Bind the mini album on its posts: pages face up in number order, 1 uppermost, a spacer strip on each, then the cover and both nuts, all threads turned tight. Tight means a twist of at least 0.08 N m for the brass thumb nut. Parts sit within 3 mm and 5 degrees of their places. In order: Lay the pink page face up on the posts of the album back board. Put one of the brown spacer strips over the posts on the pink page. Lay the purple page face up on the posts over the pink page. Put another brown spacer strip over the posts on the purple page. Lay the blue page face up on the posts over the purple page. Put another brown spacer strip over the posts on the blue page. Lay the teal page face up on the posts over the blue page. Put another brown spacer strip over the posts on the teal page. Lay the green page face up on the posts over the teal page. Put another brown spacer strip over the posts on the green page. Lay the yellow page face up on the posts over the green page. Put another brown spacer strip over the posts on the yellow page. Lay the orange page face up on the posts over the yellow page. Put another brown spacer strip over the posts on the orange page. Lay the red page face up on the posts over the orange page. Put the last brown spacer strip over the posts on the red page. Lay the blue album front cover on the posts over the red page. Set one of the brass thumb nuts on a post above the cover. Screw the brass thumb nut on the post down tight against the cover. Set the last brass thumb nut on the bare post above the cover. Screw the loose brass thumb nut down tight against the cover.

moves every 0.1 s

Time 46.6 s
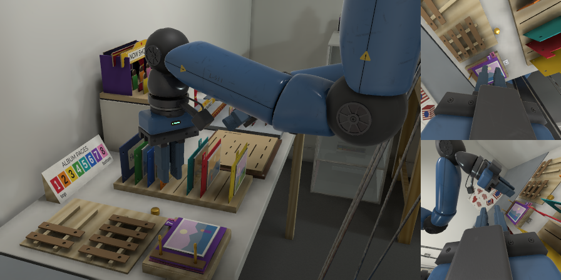C524 R512577441446503416440568542018e613546463 L484597418497600499585502553016e551546374

R489496531509493514500 L494493530500518501500
R489496532510493513500 L494493530500518501500
R490496532510493513500 L494493531500517500500
R490496531509493514500 L494494531500517500500
R490497531509493514500 L494495532500518501500
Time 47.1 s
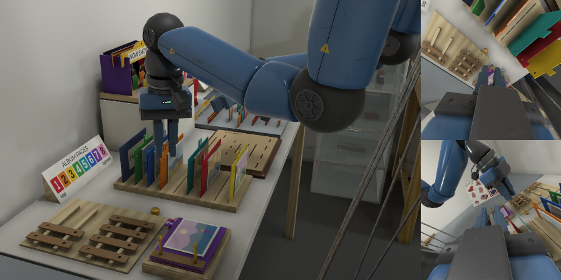C524 R506575459456505410419541542018e596544473 L480593435496600500598504521016e541545383

R490497532510493513500 L493496533500518501500
R490496532510493513500 L493498534500518500500
R490496532509493514500 L493499536500517500500
R490497532509493514500 L493499536500517501500
R490497531509494513500 L493500536500517501500
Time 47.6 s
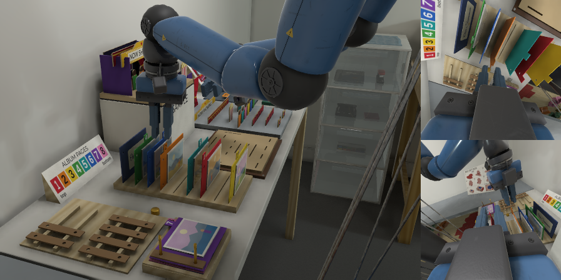C524 R501573477467511406407511534018e579537487 L476592455495600500599505486016e532541395

R493498524507495510500 L494507531500515500500
R495498515505496506500 L494515525501512500500
R497499507503498503500 L496523514501507500500
R500499502 L498526504
L500524499
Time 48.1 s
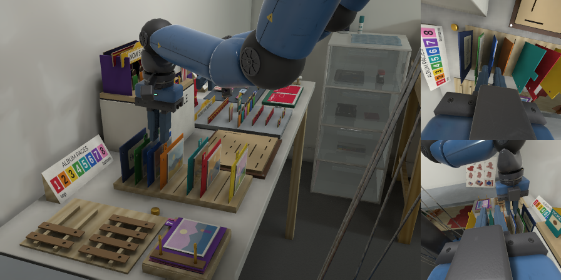C524 R498573485471514405404498529018e572531495 L473602466496600501595504468016e526537404

L500518499
L499510499
hold
L500500500
hold
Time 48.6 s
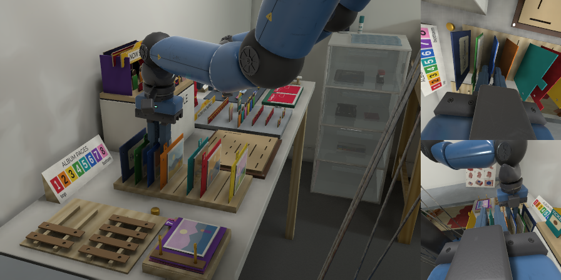C524 R498573485471515405404498529018e572531495 L472607466496600502595505469016e526537404

L501499500500500500484
hold
hold
hold
hold
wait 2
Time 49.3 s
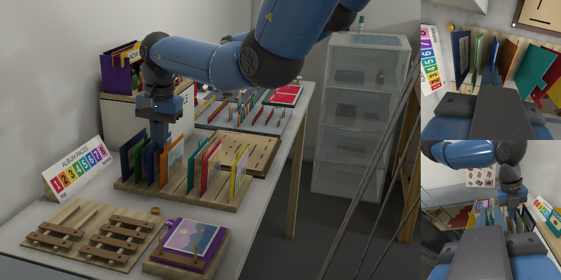C524 R498573485471515405404498529018e572531495 L472607466496600502595505469004e526537404

hold
L501491499
L501481499501500500500
L501467499504500499500
L501458498508501499500
L502461495513501497500
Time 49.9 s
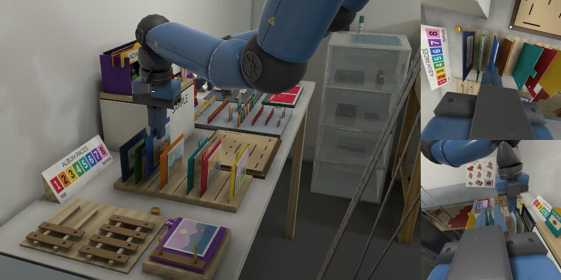C524 R498573485471514405404498529018e572531495 L472596466497600508595505468004e527538401

L499460496516501494500
L497460497517501493500
L497460496517501494500
L502463493517501494500
L511467490517501494500
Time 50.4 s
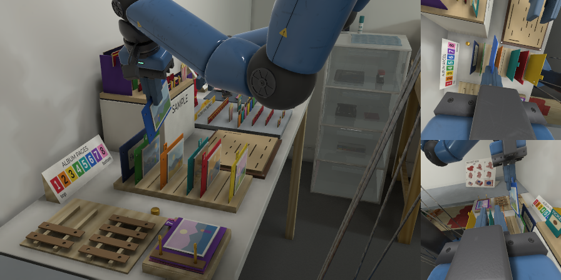C524 R498573485471514405404498529018e572531495 L472574463507592539595506469004e529541392

L526480483515500493500
R501499498 L537493478512499494500
R498501491 L534500480508499495500
R495502484 L523501487505500496500
R492504478 L511501494
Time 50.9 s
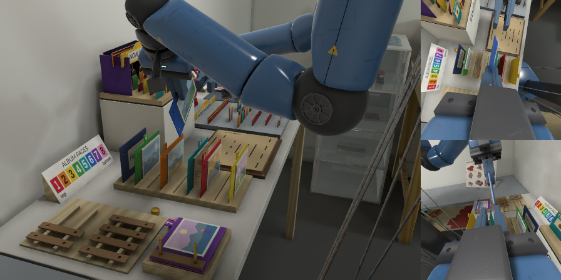C524 R497573481471515405404498529018e572532493 L488569454515581557596503471004e543545379

R490504475
R491504477 L499501500500500500500
R494503482
R498501491
R500499497 L501499500
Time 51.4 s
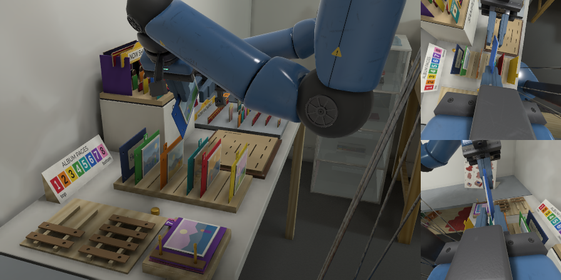C524 R493575470471515405404498529018e573534487 L488570453516581557595502470004e544545379

hold
hold
R500500500500501500482
R500500500
hold
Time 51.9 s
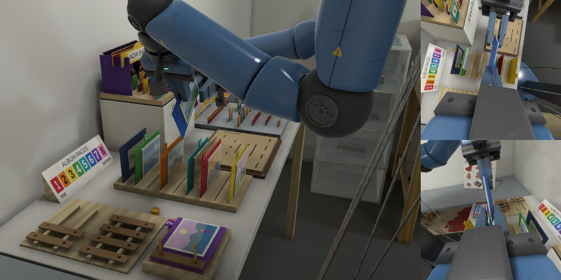C524 R493575470470515406405498530018e573535487 L488570453516581557596502470004e544545379

hold
hold
hold
L500500500501500500514
hold
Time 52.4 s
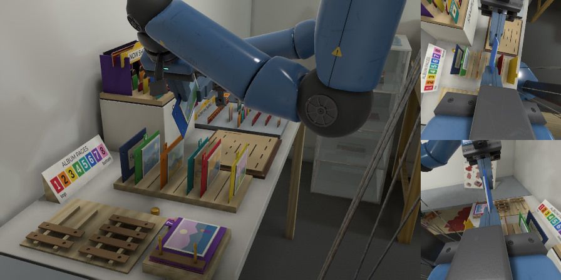C524 R494575470470515406404497529004e573534487 L488570453516580557595502470004e543545379

R500500500500500500500
hold
hold
hold
L499498499
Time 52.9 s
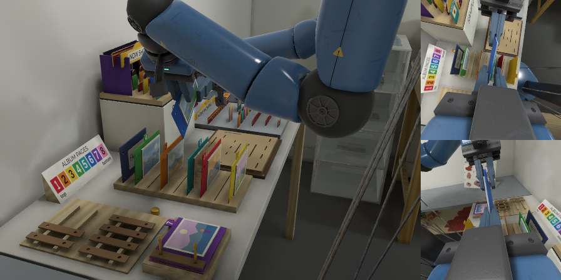C524 R493575470470515406404497530004e573534487 L488569453516580558595502470018e544545379

L498491494
L496485487499499500507
L492488476498495499500
R501500499 L489495466496491498500
R503500494498502497500 L487507461494487497500
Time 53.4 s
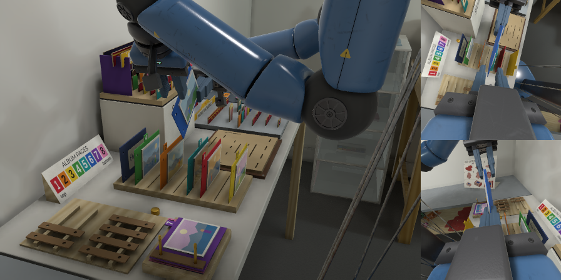C524 R494575470470515406405498530004e573534487 L484565441512582556598500480025e544545377

R505500489496503494500 L485518460493484496500
R509500482493505491500 L486523460493484496500
R512501476491506487500 L486523461493484497500
R514502474490507486500 L486523461493483497500
R513501474490507486500 L486523461493483496500
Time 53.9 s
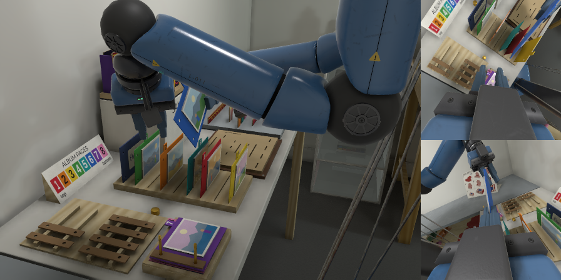C524 R500576458462509408411524538004e585541478 L476577419502588547599491512025e550546374

R513502474490507486500 L488521465492483496500
R513502474491507486500 L490518469492483497500
R513502474490507486500 L493516473492484497500
R513502474490507486500 L495514476493484496500
R513503475490507486500 L498512480493483496500
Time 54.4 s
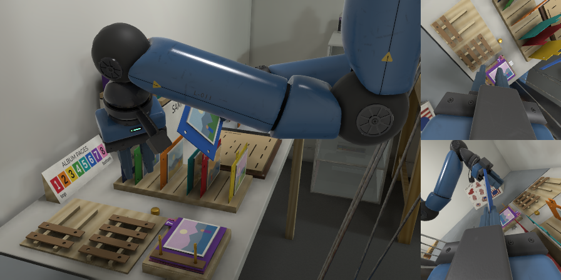C524 R507577444452504412428554543004e602545467 L472587403496594534589488544025e553546374

R513503475490507486500 L499511483492483497500
R513503475491507486500 L500509485492484497500
R512503475491507486500 L502508487493484496500
R511505475490507486500 L503507489493483496500
R509508476490507486500 L504506490493483497500
